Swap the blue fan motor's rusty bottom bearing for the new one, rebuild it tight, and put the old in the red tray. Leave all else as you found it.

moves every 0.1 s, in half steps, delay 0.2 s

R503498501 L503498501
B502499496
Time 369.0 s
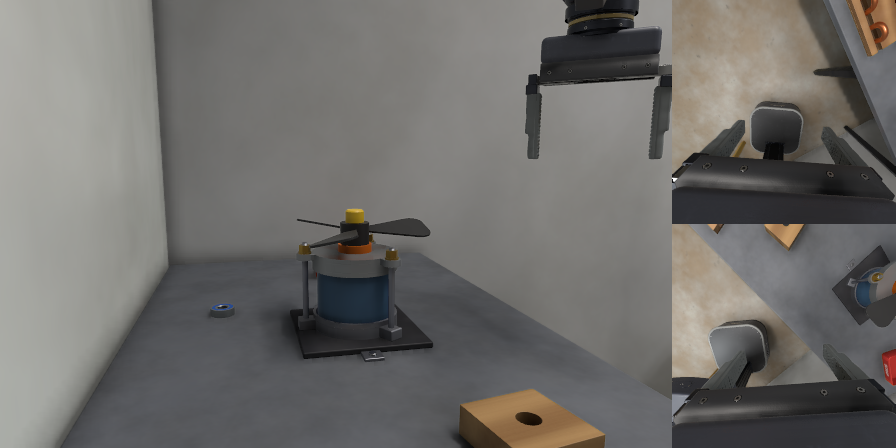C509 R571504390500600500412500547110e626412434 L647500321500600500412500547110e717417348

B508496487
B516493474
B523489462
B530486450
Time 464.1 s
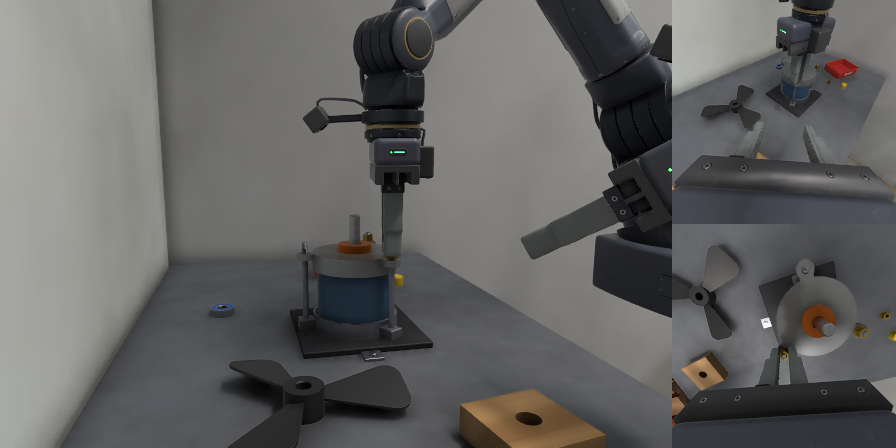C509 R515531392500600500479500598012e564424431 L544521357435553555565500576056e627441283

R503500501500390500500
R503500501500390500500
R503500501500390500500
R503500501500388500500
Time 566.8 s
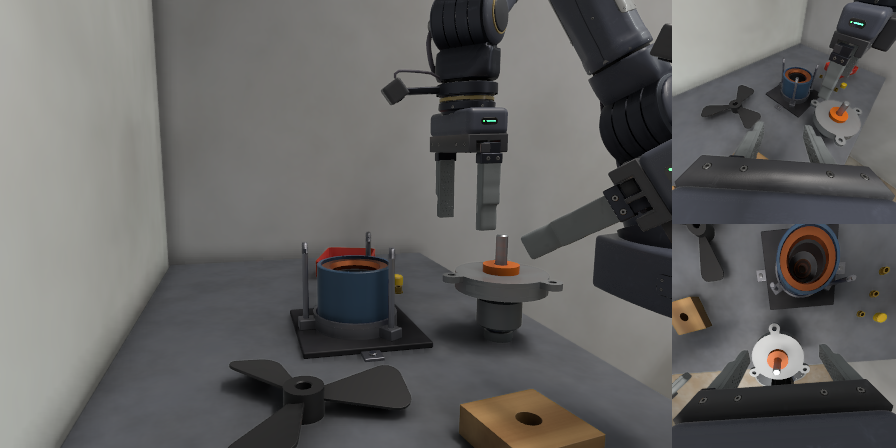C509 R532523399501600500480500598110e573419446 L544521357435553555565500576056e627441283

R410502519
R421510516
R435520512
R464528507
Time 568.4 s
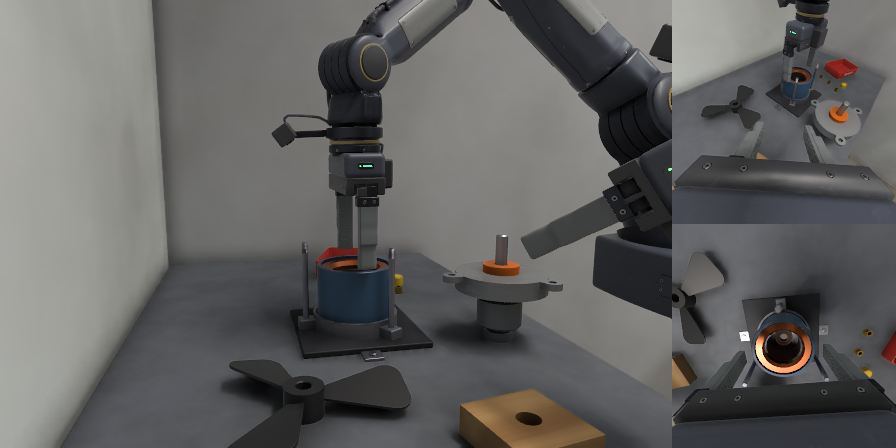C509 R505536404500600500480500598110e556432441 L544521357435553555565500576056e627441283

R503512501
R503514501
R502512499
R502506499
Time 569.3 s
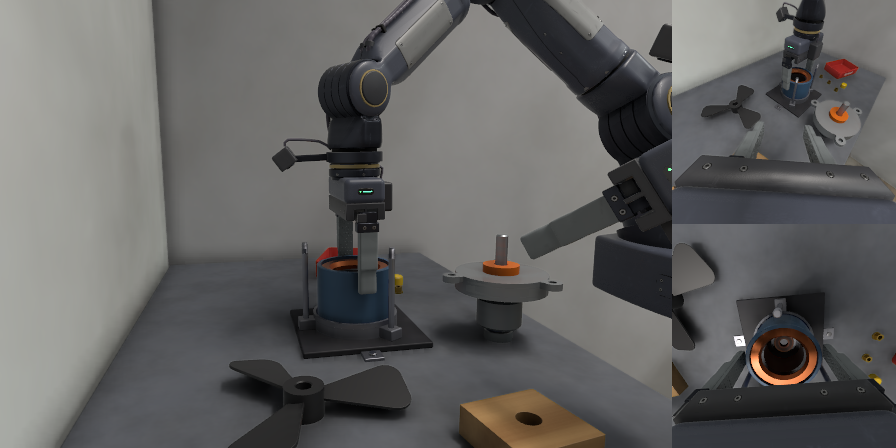C509 R505542404500600500480500598110e554434440 L544521357435553555565500576056e627441283

hold
R502498499501500502460
R503500501501500502490
R503500501501500502490
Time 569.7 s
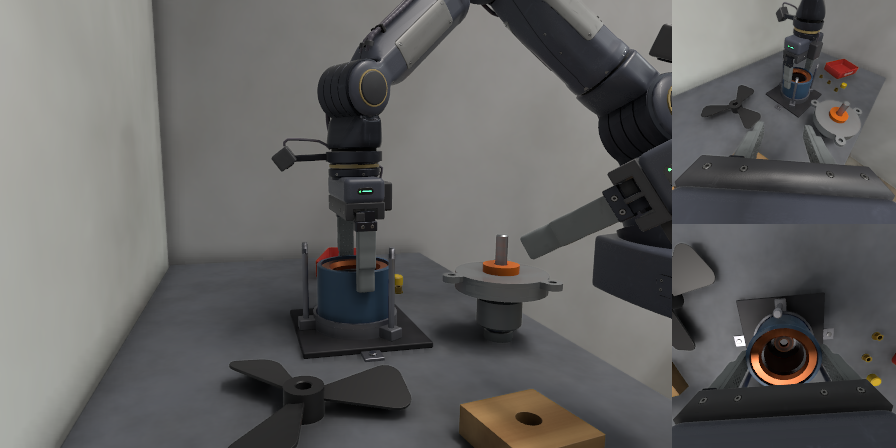C509 R505542404501600500480500598097e554433440 L544521357435553555565500576056e627441283

R501500502501500502490
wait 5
R501490502
R501480502
R502470499e509492511
R502464499e511492510
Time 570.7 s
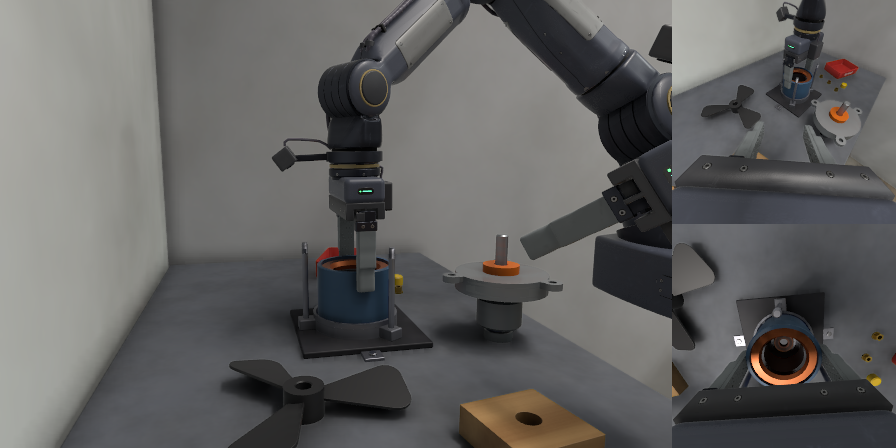C509 R505541404501600500480500598097e554433440 L544521357436553555565500576056e627441283

R500472500e508492503
R499472498498500501500
hold
hold
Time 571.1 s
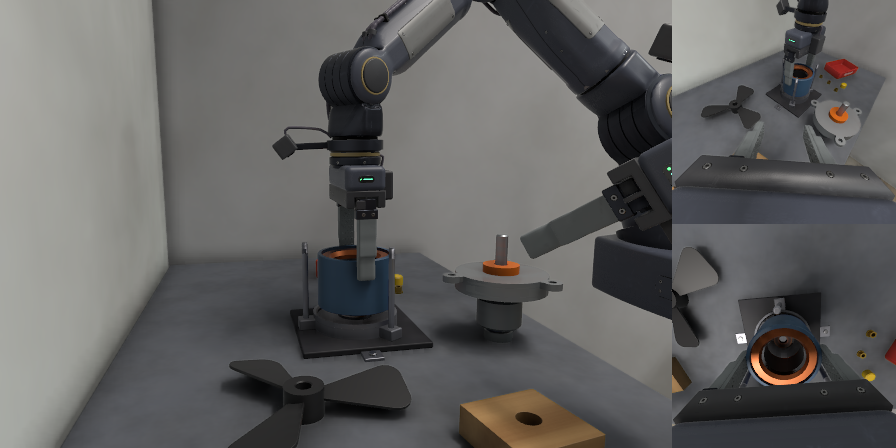C509 R505537404500600501480500598097e556432442 L544521357435553555565500576056e627441283

R504464498
R504436498
R501414497
R500408500
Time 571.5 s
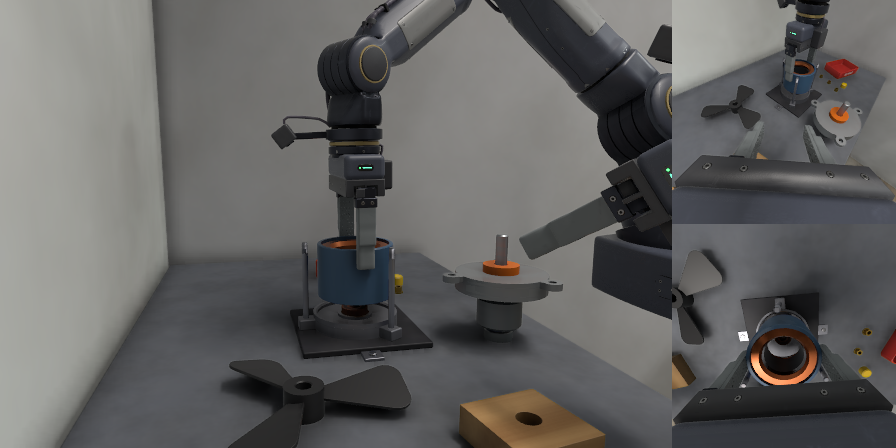C509 R505531404500600500480500598097e558429443 L544521357436553555565500576056e627441283

R495406504
R490412511
R472436530
R455466551
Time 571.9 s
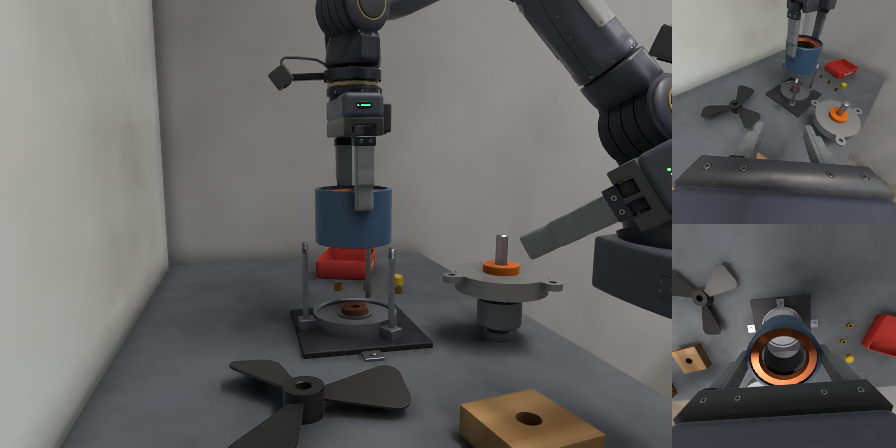C509 R504513405501600500480500598097e565425445 L544521357435553555565500576056e627441283

R445486564
R445490562
R443488563
R445490562
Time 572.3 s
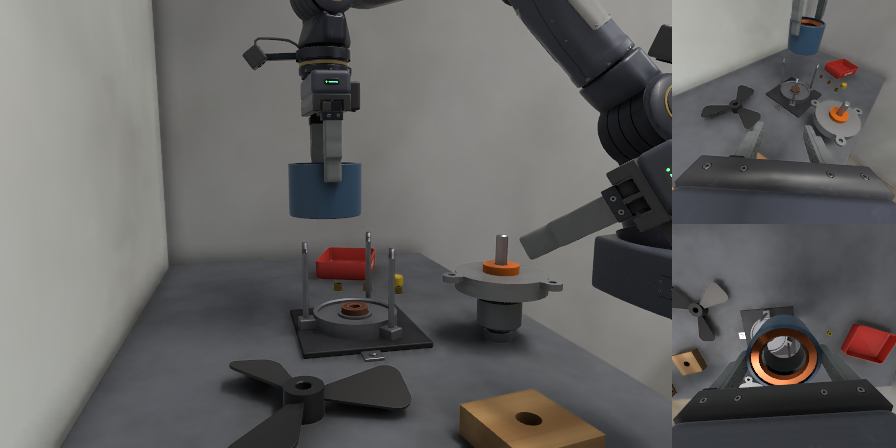C509 R492510417501600500480500598097e561428447 L544521357435553555565500576056e627441283

R446492561
R447498559
R453516552
R461536544
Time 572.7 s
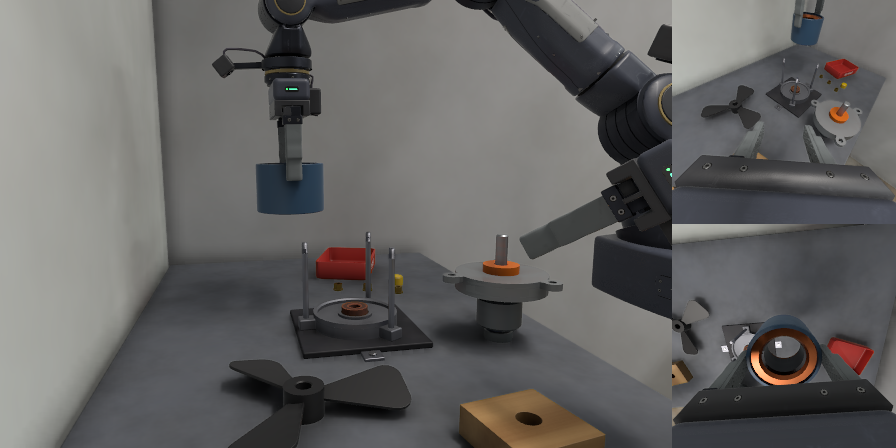C509 R480511431501600500480500598097e554435449 L544521357435553555565500576056e627441283

R478554525
R492566510
R501574502
R504570498e477534508
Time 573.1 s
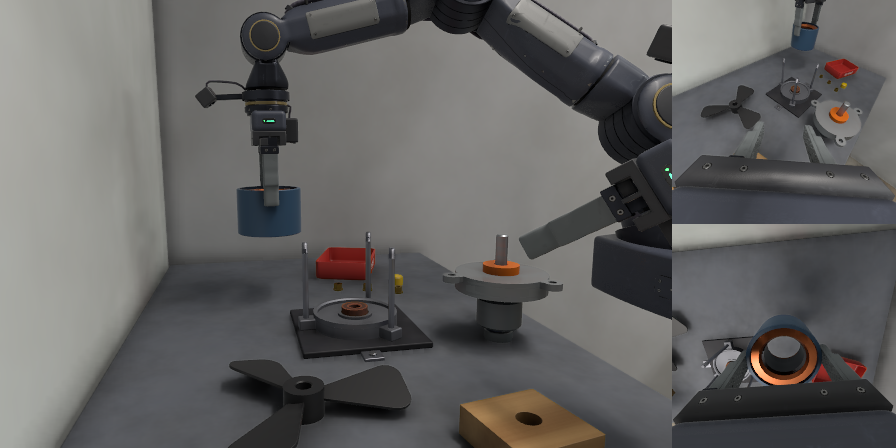C509 R473525437500600500480500598097e548443450 L544521357435553555565500576056e627441283

R504566498e479536507
R504556498e481532502
R504534498e484522498
R504516498e488514499
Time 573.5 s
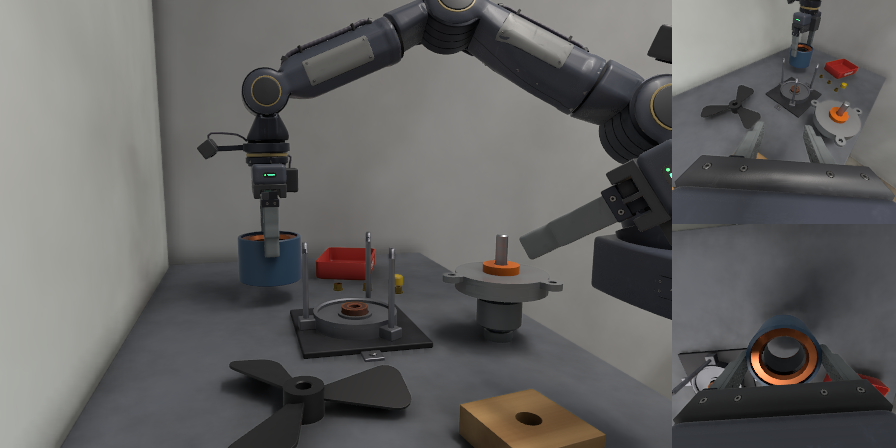C509 R473542437500600500480500598097e544450451 L544521357436553555565500576056e627441283

R504504498e494506496
R504502500
R504500498
R504498498
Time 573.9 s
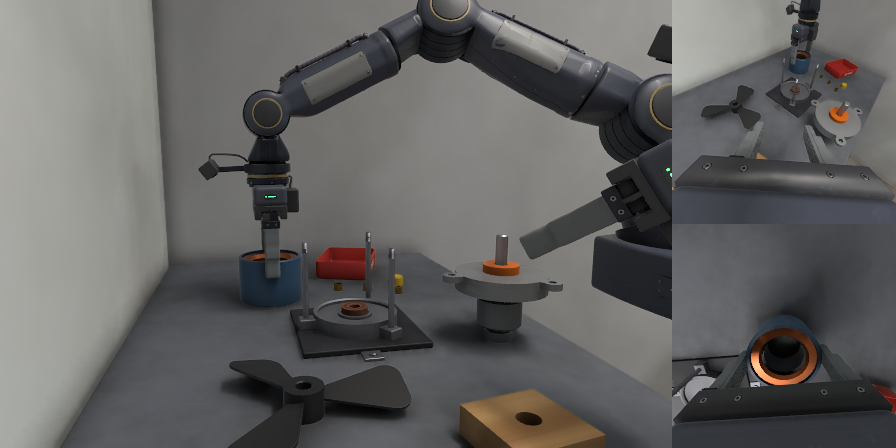C509 R473547437500600500480500598097e542452451 L544521357435553555565500576056e627441283

hold
hold
R502488499
hold
hold
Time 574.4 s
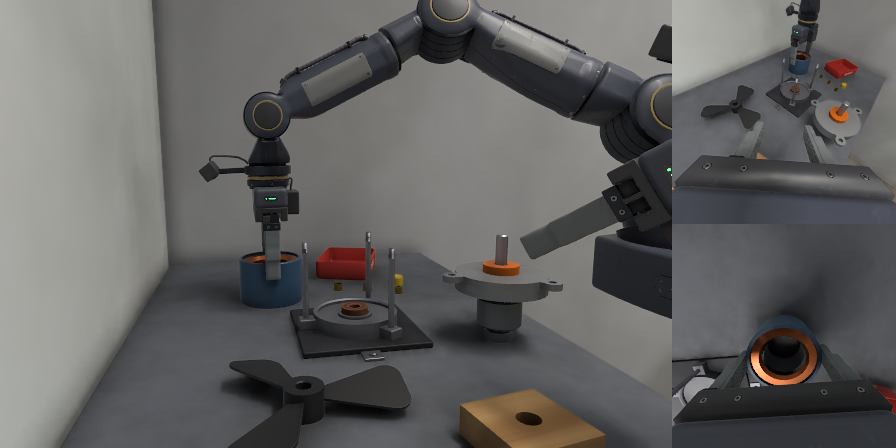C509 R473547437500600500480500598097e542453451 L544521357435553555565500576056e627441283

hold
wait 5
R504496498500500500512
hold
hold
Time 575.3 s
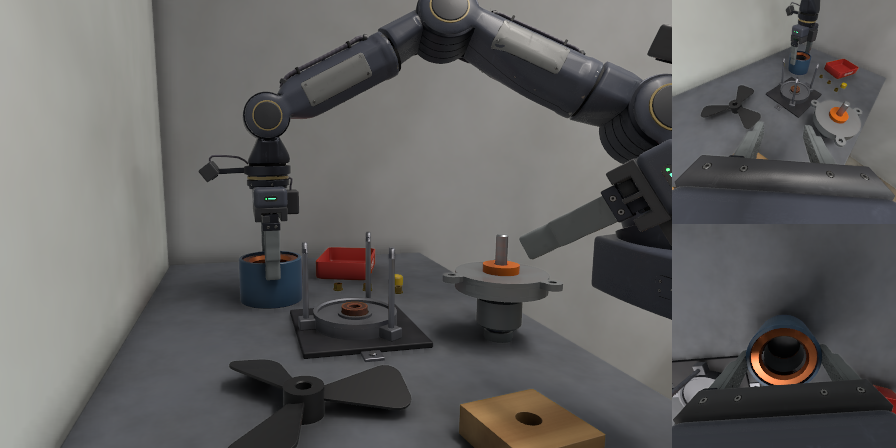C509 R473547437500600500480500598097e542453451 L544521357435553555565500576056e627441283

hold
hold
hold
R503502501
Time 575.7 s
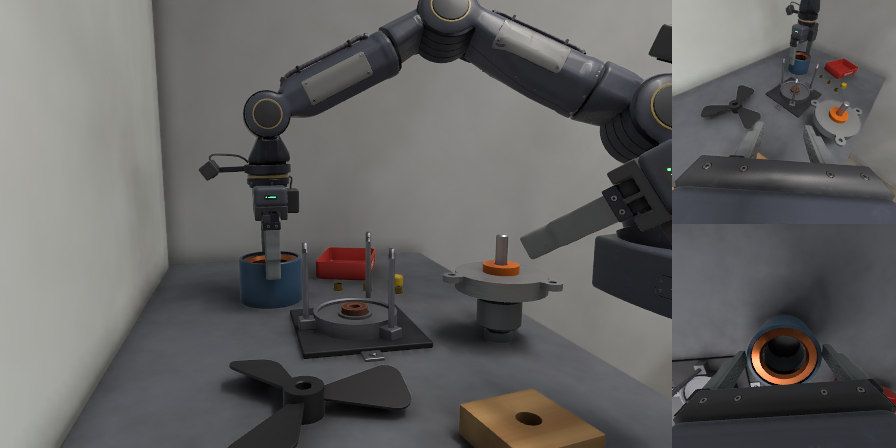C509 R473546437500600500480500598109e542452451 L544521357435553555565500576056e627441283

R503500501
hold
hold
R502476499
R502452499
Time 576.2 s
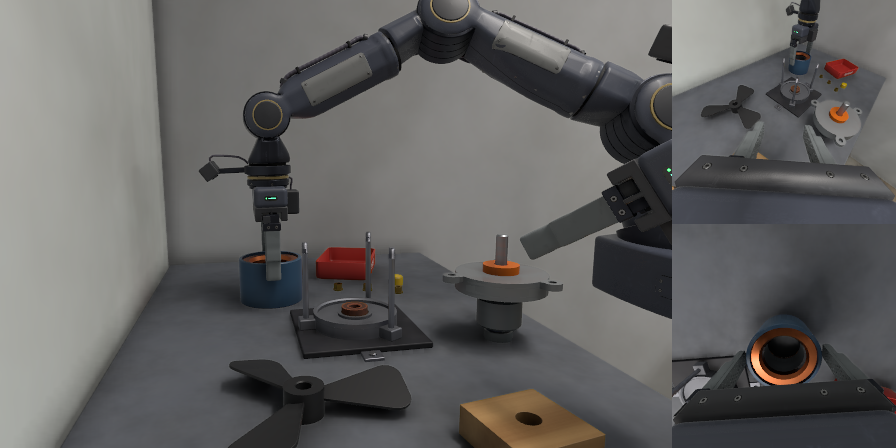C509 R473547437500600500480500598109e542453451 L544521357435553555565500576056e627441283

R504426498
R509410491
R528420470
R550444449
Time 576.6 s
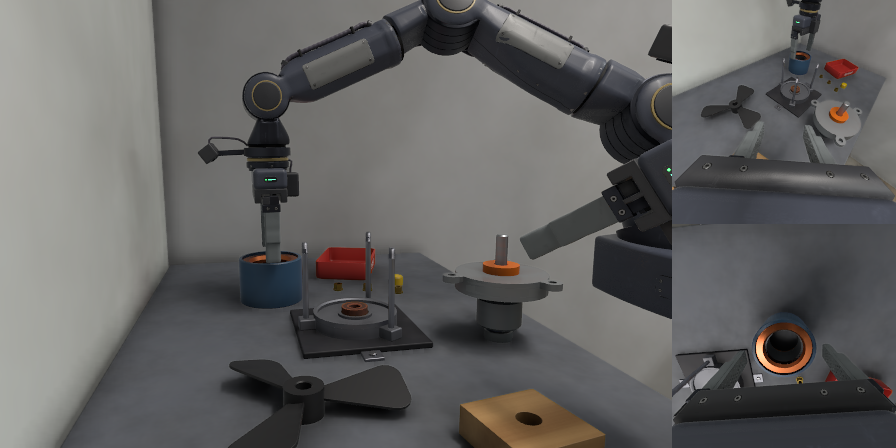C509 R473535437500600500480500598109e546446451 L544521357435553555565500576056e627441283

R563470435
R568490428
R571498424498500501500
R568498428
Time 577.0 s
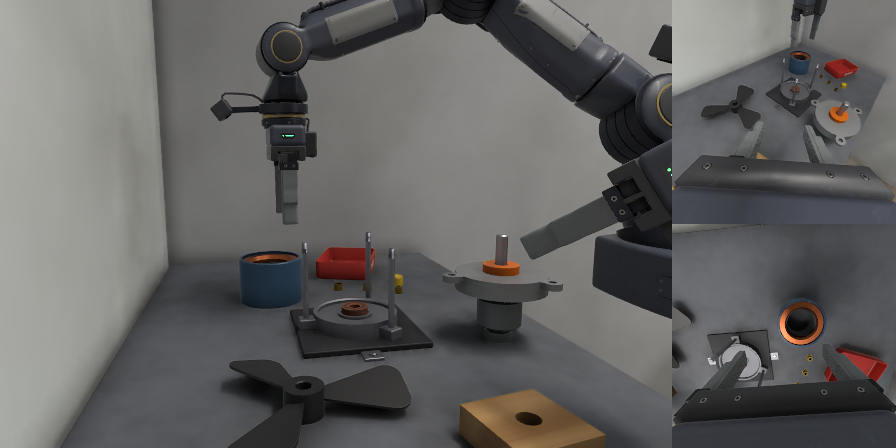C509 R484525425500600500480500598109e554435448 L544521357435553555565500576056e627441283

R567498430
R561498435
R545502454
R532506468
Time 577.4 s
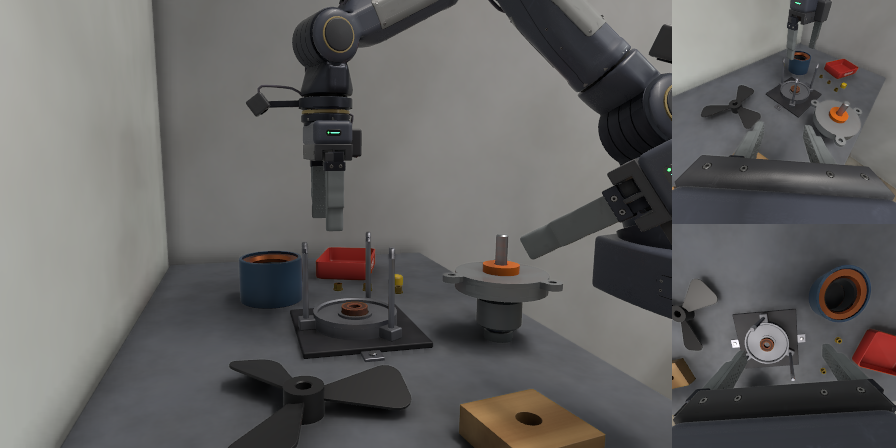C509 R499525410499600500480500598109e560428444 L544521357435553555565500576056e627441283

R517514484
R508518494
R504512500
hold
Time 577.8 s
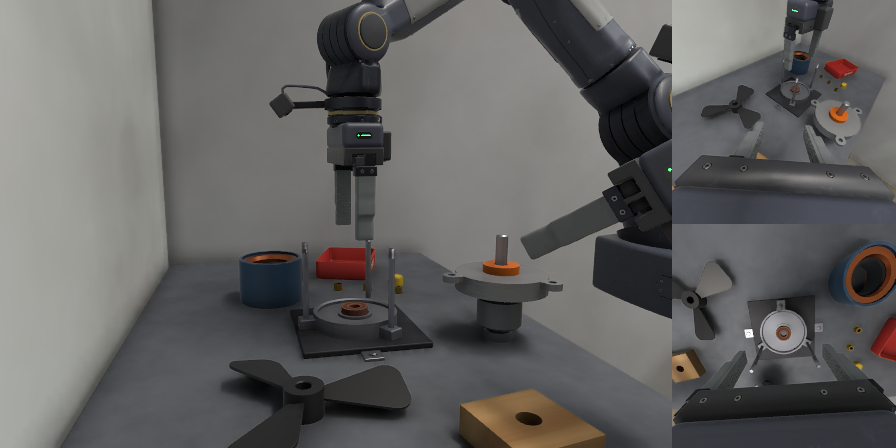C509 R505527403500600500480500598109e560428442 L544521357435553555565500576056e627441283

hold
hold
R500522500500500500460e485514500
R500546500500500500460e475522498
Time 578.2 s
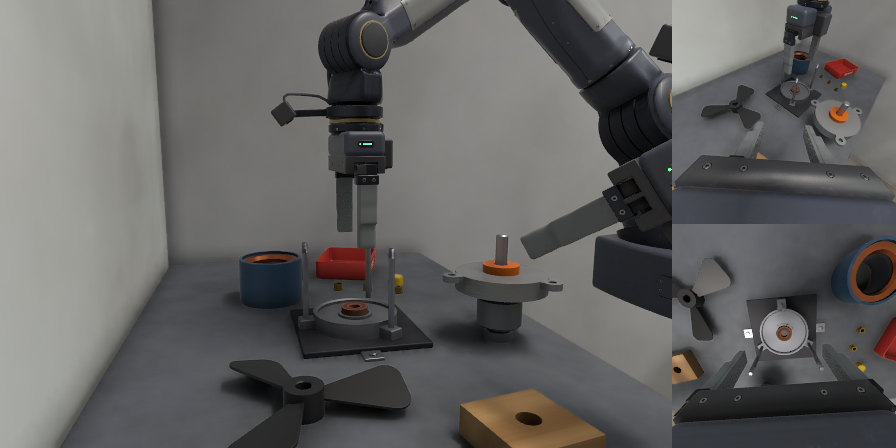C509 R505528404500600500480500598109e560428442 L544521357435553555565500576056e627441283

R502558499500500500460
R502556499
R503552501500500500460
R503542501500500500461
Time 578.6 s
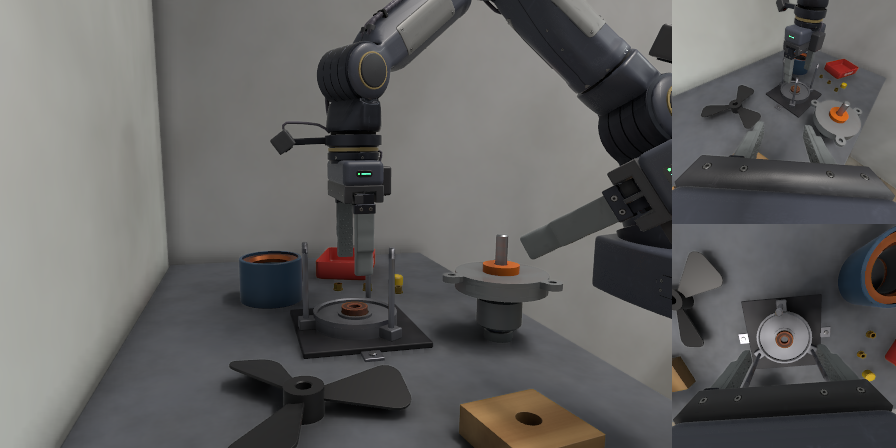C509 R505540403500600500481500598080e554433441 L544521357435553555565500576056e627441283

R503524501
hold
hold
hold
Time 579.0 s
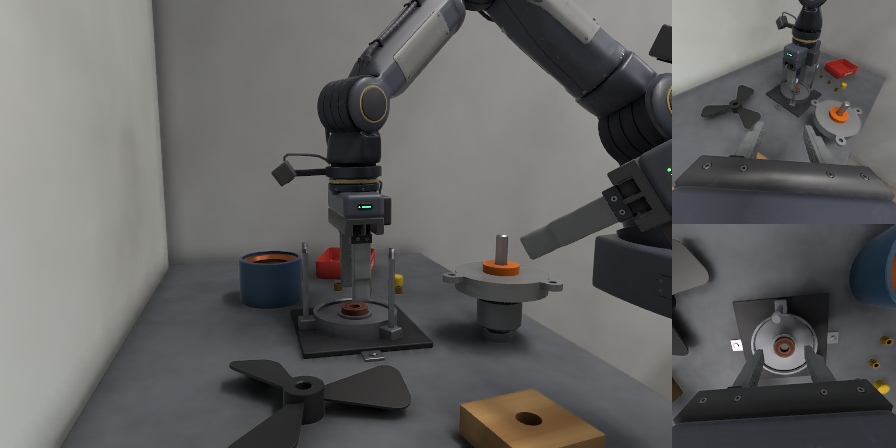C509 R505546404500600500480500598043e552436440 L544521357435553555565500576056e627441283

hold
hold
R500508500
R500518500
R503520501
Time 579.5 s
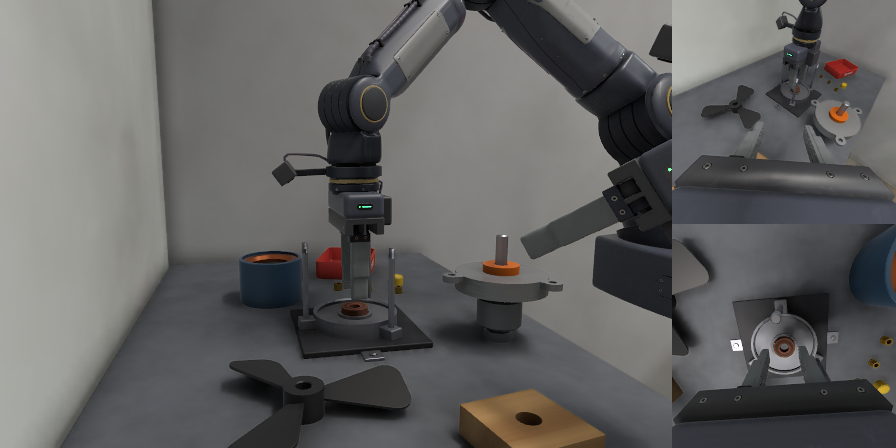C509 R505547403500600500480500598041e551436439 L544521357435553555565500576056e627441283

R503516501
R501514502501500502500
R501512502
R502508499
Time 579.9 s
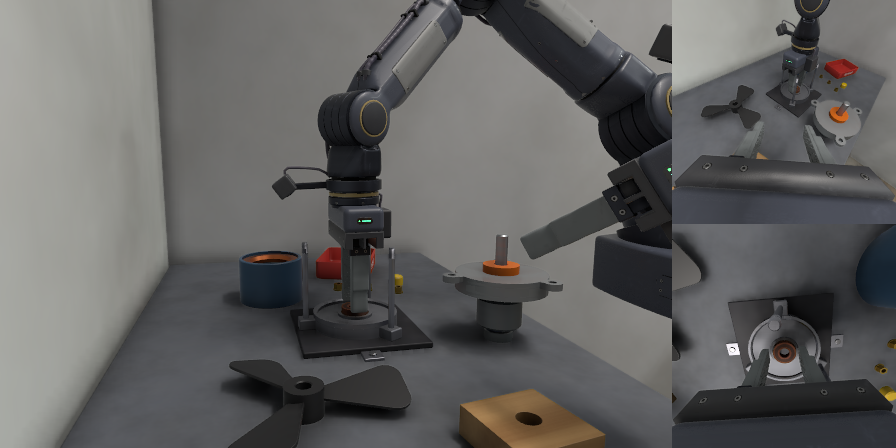C509 R504551404500600500481500598041e550438438 L544521357435553555565500576056e627441283

R502502499
hold
hold
R503498501500500500460
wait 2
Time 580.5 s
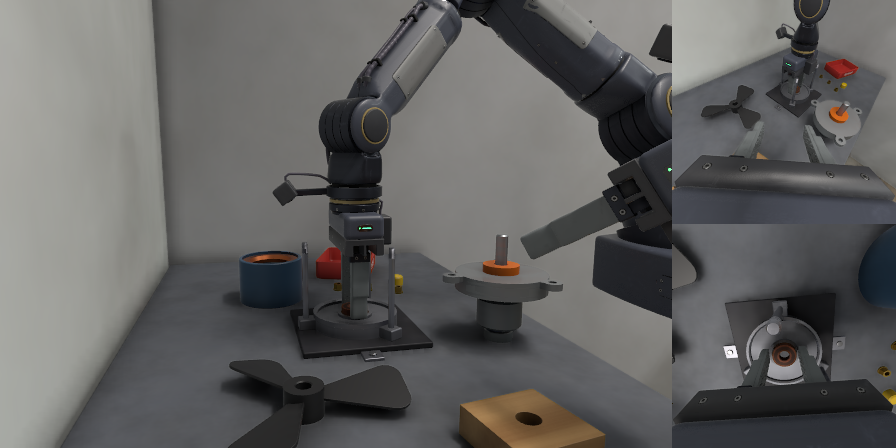C509 R505552403500600500481500598041e549439438 L544521357435553555565500576056e627441283

R500498500
hold
hold
hold
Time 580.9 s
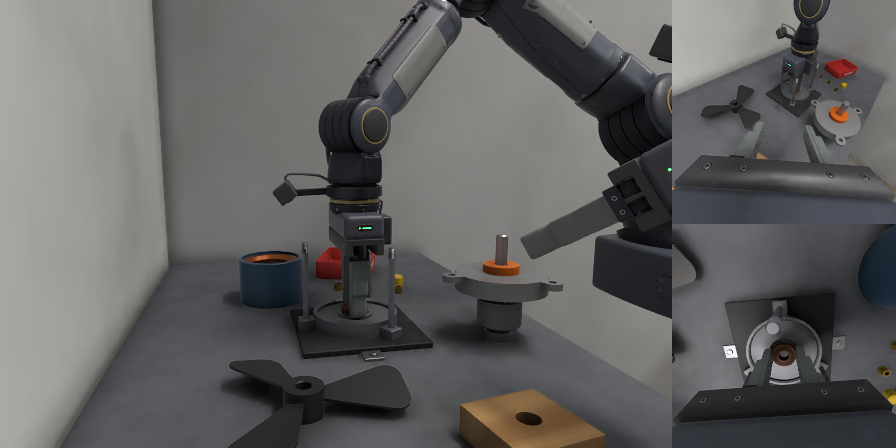C509 R505552404500600500481500598032e549439438 L544521357435553555565500576056e627441283

hold
R500492500
R500488500
R502482499
R502476499
R499472498
R499468498
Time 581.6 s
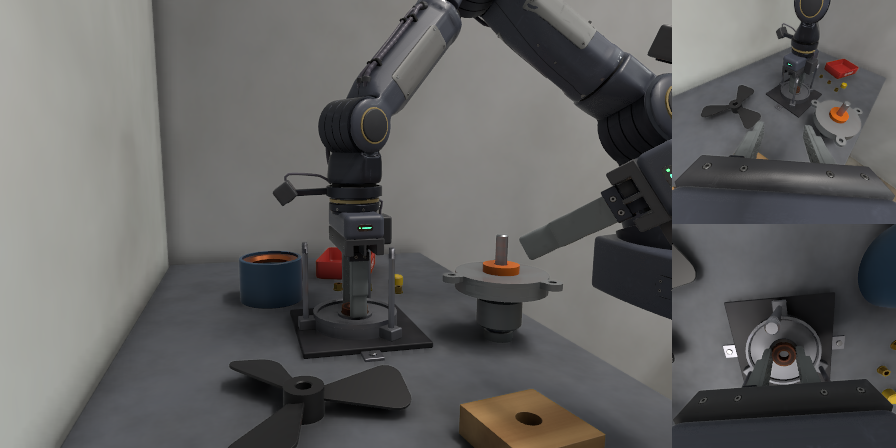C509 R505552404500600500481500598032e550438438 L544521357436553555565500576056e627441283

R504478500
R504490500
hold
R503498501
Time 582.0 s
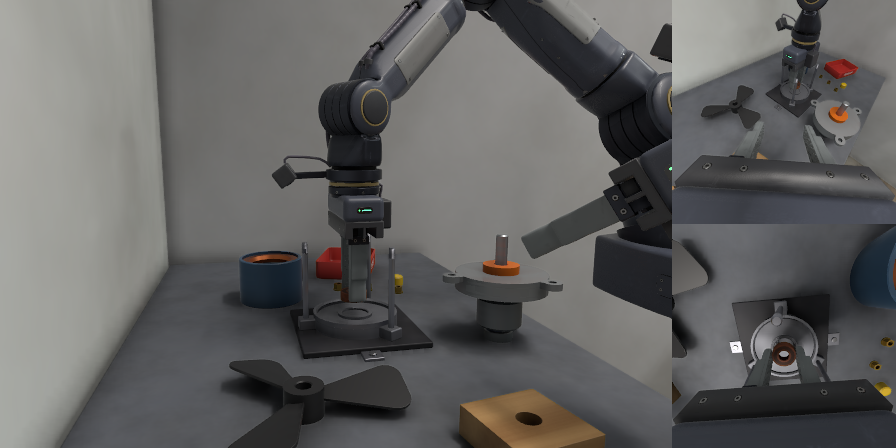C509 R504547403499600500480500598032e552436439 L544521357435553555565500576056e627441283

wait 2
R503470501500502500500
R503438501
R503412501500504500500
R504404505500506500500
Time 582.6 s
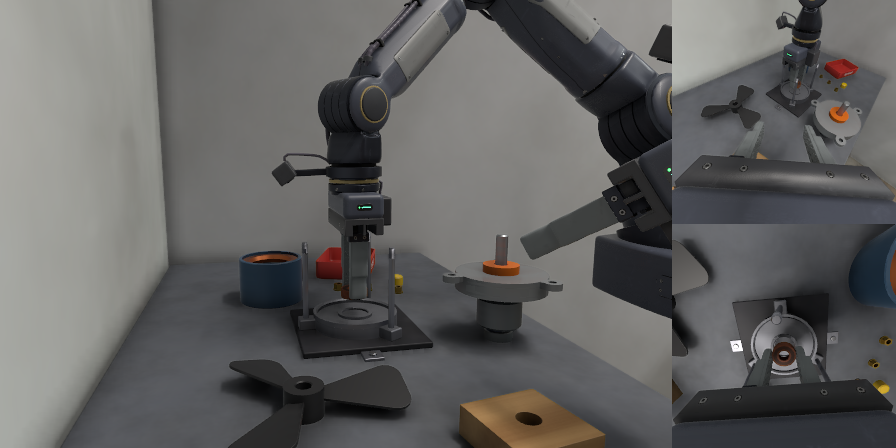C509 R504542403500600500481500598032e555433440 L544521357435553555565500576056e627441283

R512410527500506500500
R523434556500506500500
R534464581499506498500
R538488595501506497500
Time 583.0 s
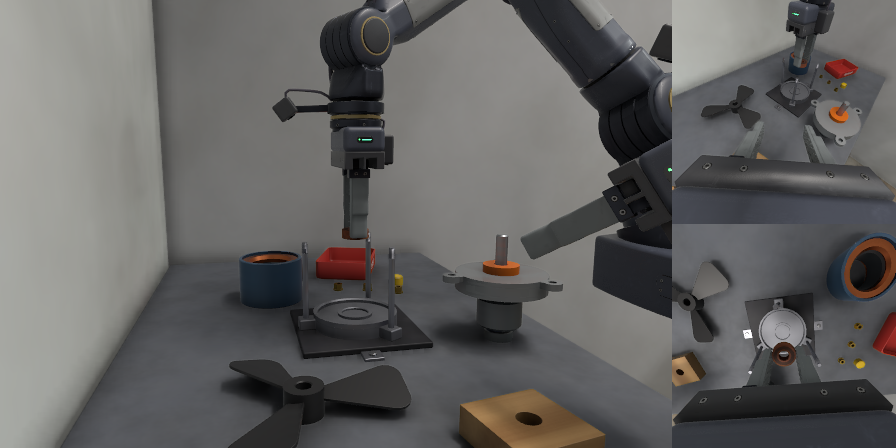C509 R506523408499600500485500599032e565424446 L544521357435553555565500576056e627441283

R541498602500506500500
R542500599500506500500
R542498599502506499500
R541498600502506499500
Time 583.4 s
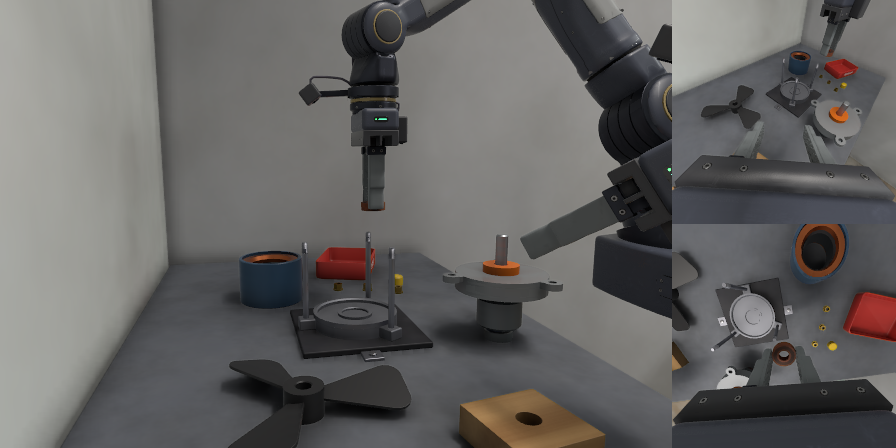C509 R514521428500600500490500599032e577419455 L544521357435553555565500576056e627441283

R540498598500506500500
R542500598500506500500
R543502601500506500500
R540508598500506500500
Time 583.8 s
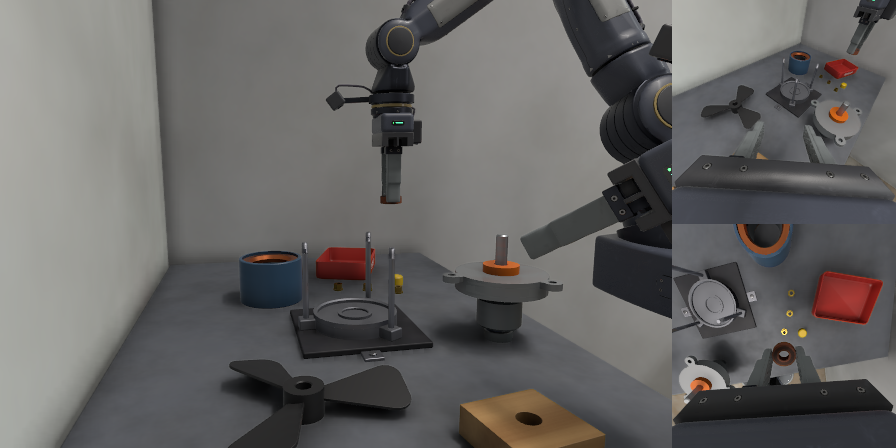C509 R523521450500600500494500600032e587416460 L544521357435553555565500576056e627441283

R534532581502506499500
R528562567502506499500
R516586536500506500500
R508598514501506502500
